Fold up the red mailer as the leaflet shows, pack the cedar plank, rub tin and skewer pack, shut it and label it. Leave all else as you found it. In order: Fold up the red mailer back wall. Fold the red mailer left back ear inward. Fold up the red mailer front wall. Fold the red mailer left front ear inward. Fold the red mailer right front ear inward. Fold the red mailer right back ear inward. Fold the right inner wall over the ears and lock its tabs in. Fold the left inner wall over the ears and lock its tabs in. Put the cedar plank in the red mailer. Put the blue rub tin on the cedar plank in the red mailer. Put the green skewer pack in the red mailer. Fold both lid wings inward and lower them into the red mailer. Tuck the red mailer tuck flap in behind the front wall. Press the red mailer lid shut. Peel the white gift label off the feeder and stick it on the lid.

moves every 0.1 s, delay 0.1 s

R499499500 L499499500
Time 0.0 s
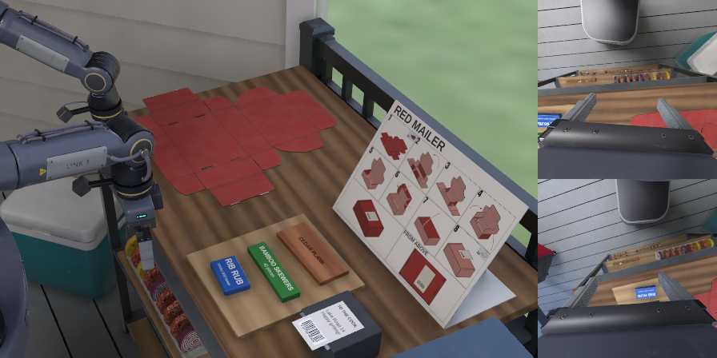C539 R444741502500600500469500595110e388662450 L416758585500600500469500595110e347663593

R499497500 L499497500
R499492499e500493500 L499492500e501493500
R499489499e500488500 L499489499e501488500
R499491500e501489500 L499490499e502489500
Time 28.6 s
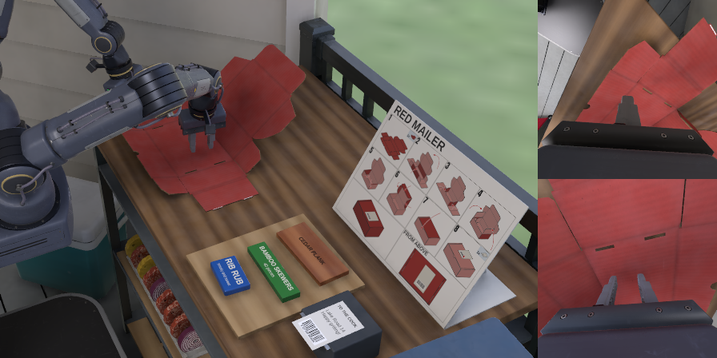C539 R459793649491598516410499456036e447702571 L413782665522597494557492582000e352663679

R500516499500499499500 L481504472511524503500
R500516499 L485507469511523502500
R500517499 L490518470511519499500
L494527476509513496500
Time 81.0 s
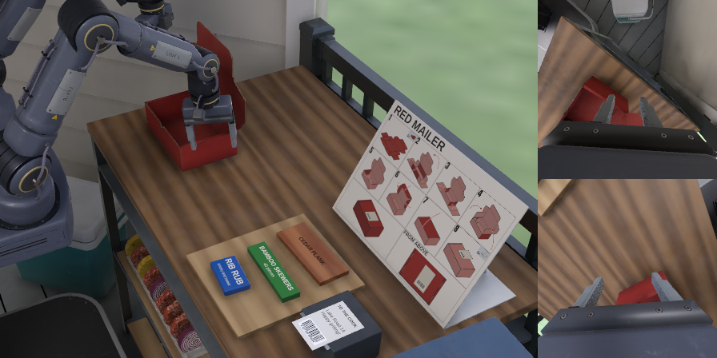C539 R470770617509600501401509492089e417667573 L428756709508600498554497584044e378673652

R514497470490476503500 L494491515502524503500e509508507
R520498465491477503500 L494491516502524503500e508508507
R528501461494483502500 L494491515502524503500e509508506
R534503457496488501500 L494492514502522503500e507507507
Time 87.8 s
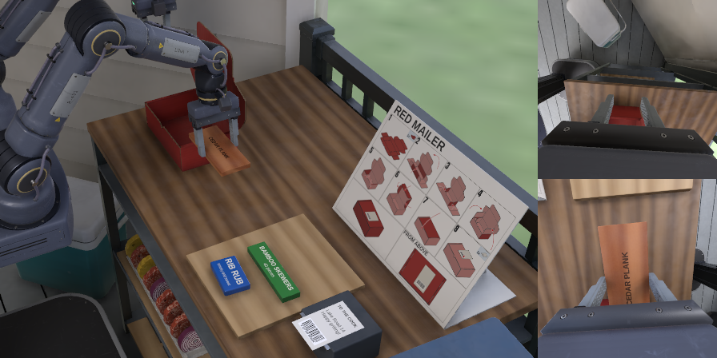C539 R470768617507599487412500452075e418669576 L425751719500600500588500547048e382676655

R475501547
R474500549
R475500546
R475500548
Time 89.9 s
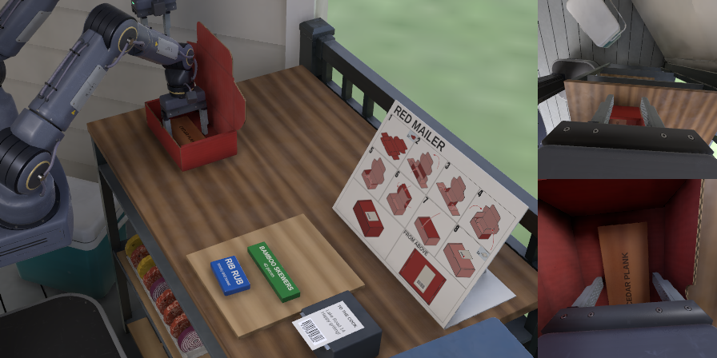C539 R448796663507599487412500452090e417690613 L425751719500600500588500547048e382676655

hold
hold
R500500498
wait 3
R499480499504500502500
R498462498507500504500
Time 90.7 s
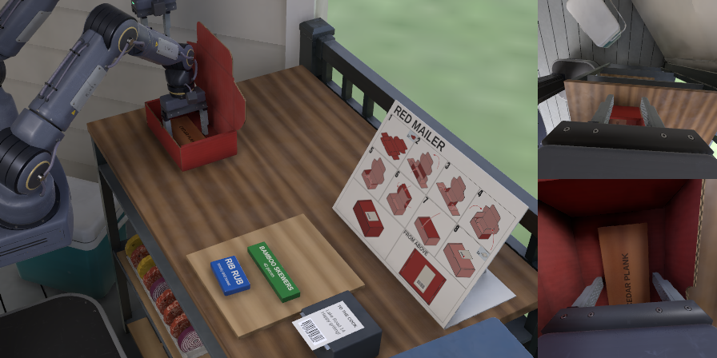C539 R448795663506599488412500452090e418688611 L425751719500600500588500547048e382676655

R498454497508500505500
R499457494508500504500
R505471476505500503500
R511484456502499501497
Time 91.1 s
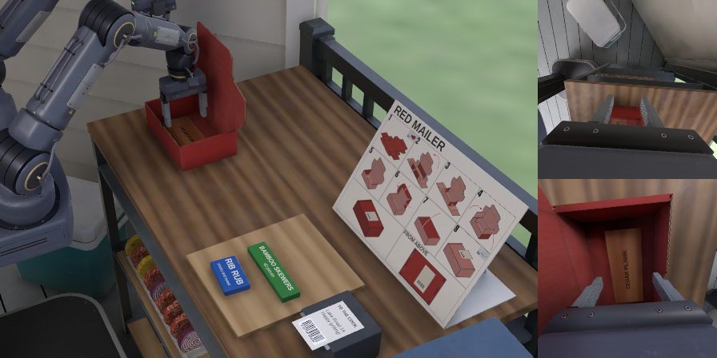C539 R448777661501600500412501452090e418678597 L425751719500600500588500547048e382676655

R513491446
R513491444
R513491444499501500496
R514492445
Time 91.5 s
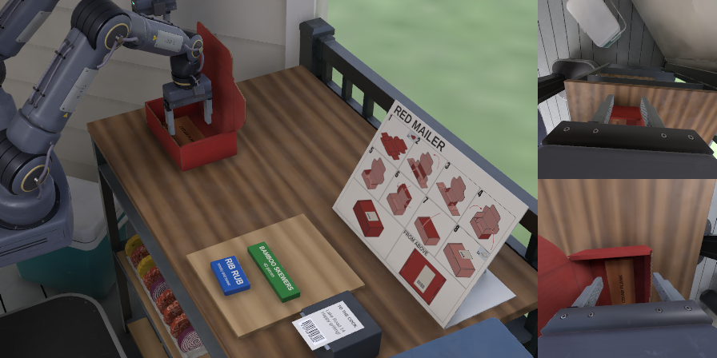C539 R454773638500600501413501451086e418670580 L425751719500600500588500547048e382676656

R514492445
R513493445500500500497
R514494444
R514496445499501500500
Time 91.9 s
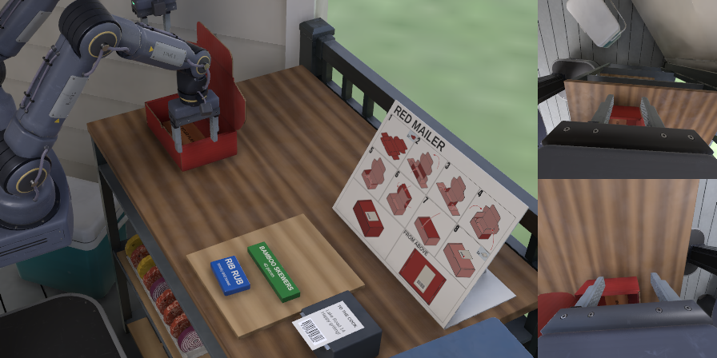C539 R460770615500600501412501452083e416666564 L425751719500600500588500547048e382676656

R514499445499502500500
R514502446500502500500
R514504446500502500500
R514505445499503500500
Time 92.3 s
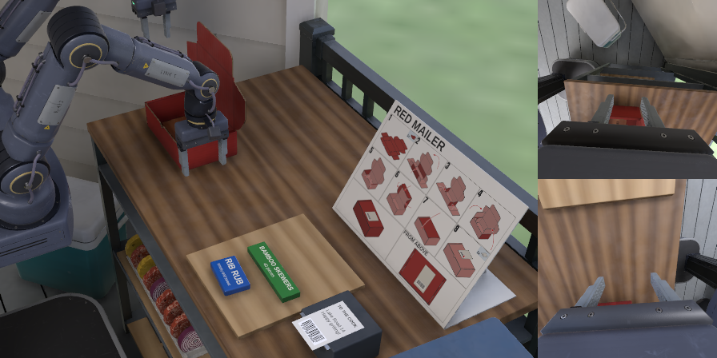C539 R466770591500600501411500454083e414665553 L425751719500600500588500547048e382676656

R514506445499503500500
R515506445500503500500e501502487
R514506446500503500500
R514506446500503500500
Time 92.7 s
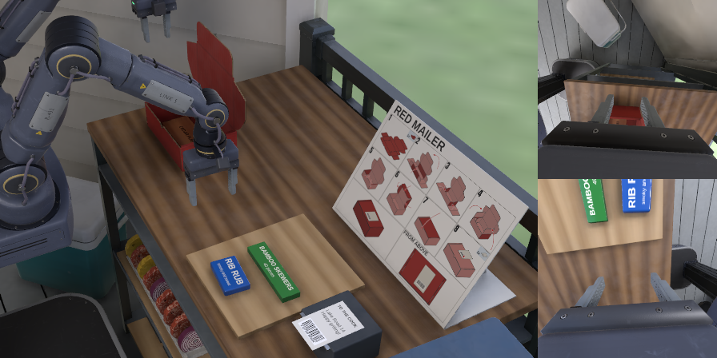C539 R472773567500600500409500458083e414666546 L425751719500600500588500547048e382676656

R514506447500503500500
R514506445499503500500
R514506446499503499500
R513506449500503499500
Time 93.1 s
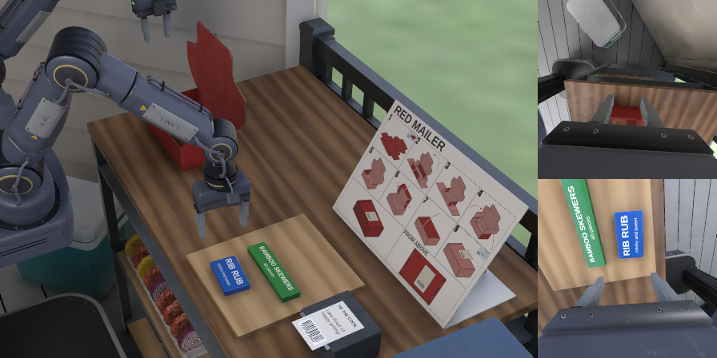C539 R479776544499600500408499462083e417669541 L425751719500600500588500547048e382676656

R508503467
R502500489500501500500
hold
hold
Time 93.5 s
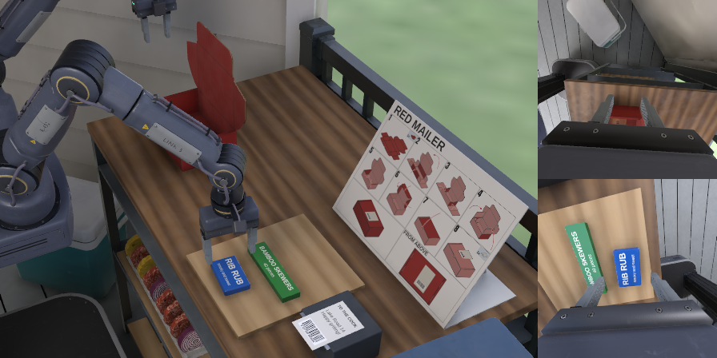C539 R482777533500600501407500464083e419671538 L425751719500600500588500547048e382676656

hold
hold
R498499501
R498499502
hold
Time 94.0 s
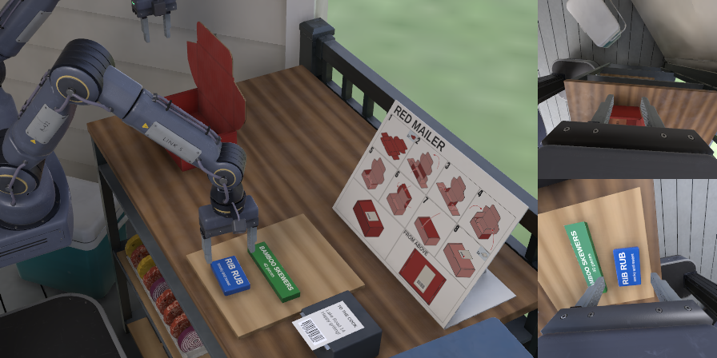C539 R482777533500600500407500464083e419671538 L425751719500600500588500547048e382676656

hold
hold
R499512500
R499526499500499500500
R499533499
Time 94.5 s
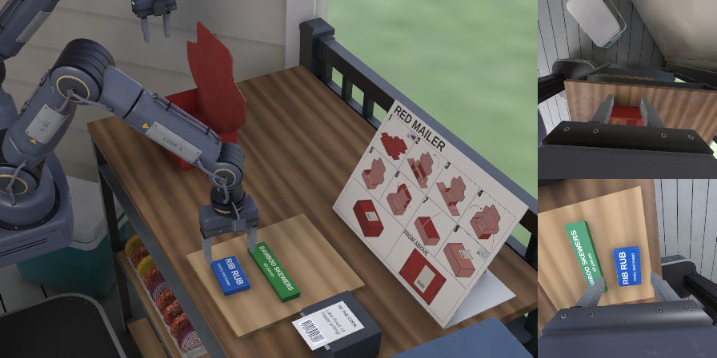C539 R482781533500600500407500464083e422673538 L425751719500600500588500547048e382676656

R499530500
R499521500
R499513500
R499505500
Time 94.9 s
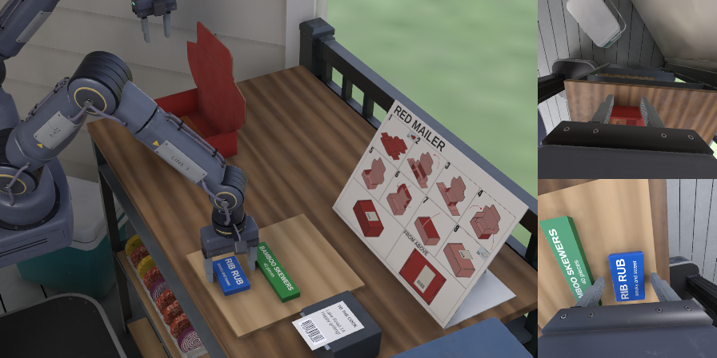C539 R482792533499600500407500463083e427678538 L425751719500600500588500547048e382676656

hold
hold
R499498501500500499471
hold
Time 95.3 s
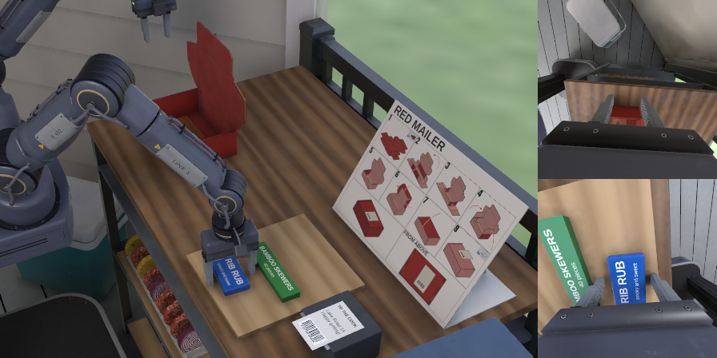C539 R482793533500600500407500463083e427678538 L425751719500600500588500547048e382676656

R499499500
hold
hold
hold
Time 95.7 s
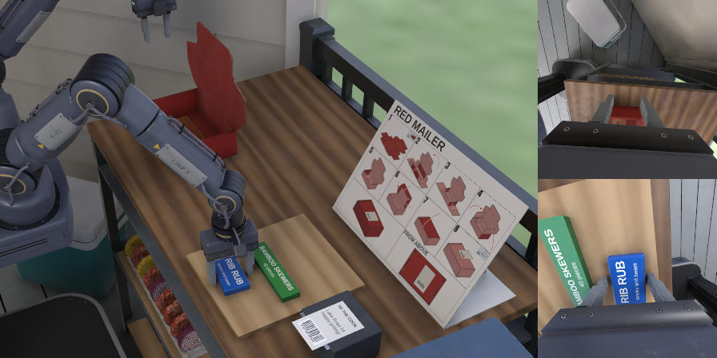C539 R482793533500600501407500463058e427678538 L425751719500600500588500547048e382676656

hold
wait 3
R499476501
R498455504
R494453519500499500500
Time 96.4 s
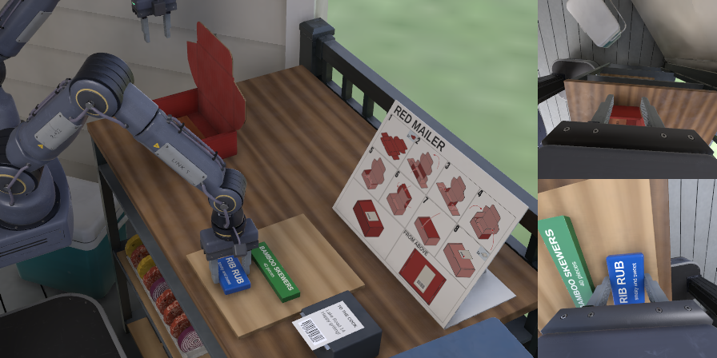C539 R482787533501600500407501463058e422674538 L425751719500600500588500547048e382676656

R490466534500498501500
R487479545500497501500
R486487551500497500500
R485491553500497500500
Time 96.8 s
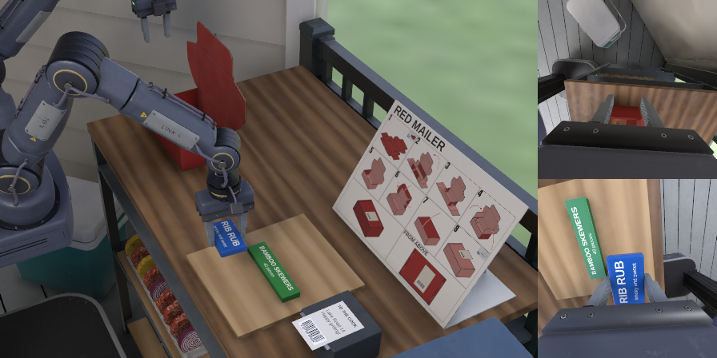C539 R478774548500600500408500460058e415667543 L425751719500600500588500547048e382676656

R485492553500497500500
R485492553500497500500
R485492554500497500500
R486492553500497500500e501497520
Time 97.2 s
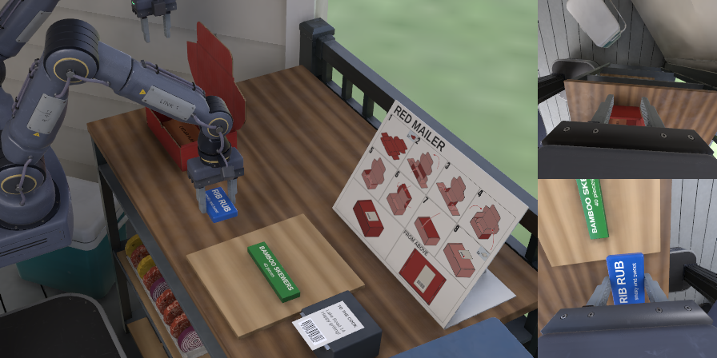C539 R472771571500600500410500456058e414665548 L425751719500600500588500547048e382676656

R485492553500497500500e502498522
R485492554500497500500
R485493552501497500500
R485495553
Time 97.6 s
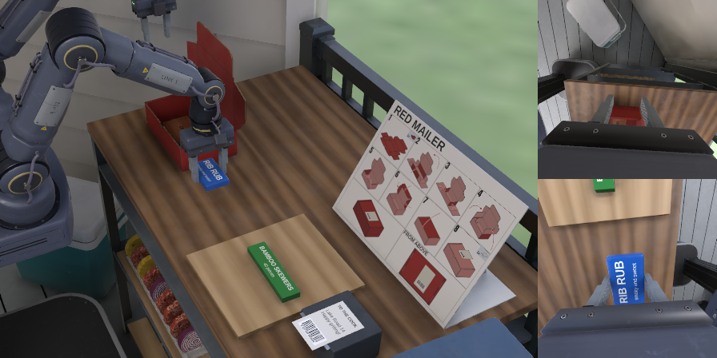C539 R467768594500600499412500452058e414664557 L425751719500600500588500547048e382676655

R484497553
R484499553
R484500553
R483500552
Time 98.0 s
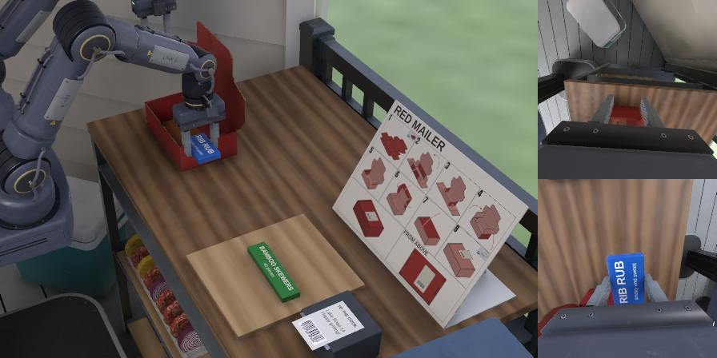C539 R460767617500600500413500451058e417666569 L425751719500600500588500547048e382676655

R483500551
R483500552
R484500552
R484501552
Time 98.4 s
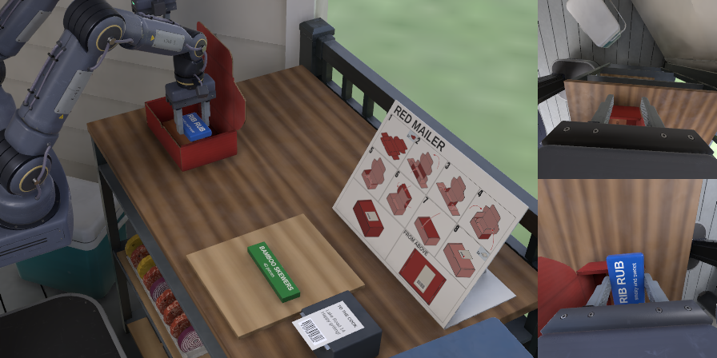C539 R454768640500600500413500452058e418670584 L425751719500600500588500547048e382676655

R484503550
R487516543
R492531533
R498544517e506525528
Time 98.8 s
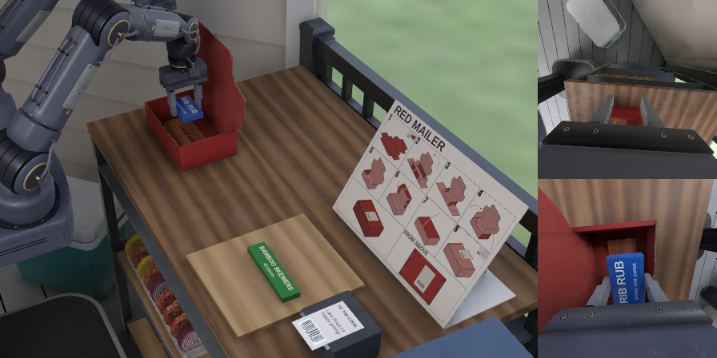C539 R448773660500600500413500451058e418679599 L425751719500600500588500547048e382676655

R501548506
R501535500
R500517498
R500508498
